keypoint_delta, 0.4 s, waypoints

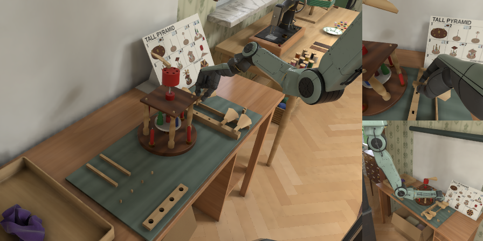R 137 706 1052, -33 87 -38, -71 4 71, 0, tips 19 42 149, 22 68 150, 8 54 76, -13 51 68. Base. Camera 821, 5 62 78, 100 -8 0

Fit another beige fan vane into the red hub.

R497431467482503518488502524t501510497i502490497m500500500r500500500 B500500500
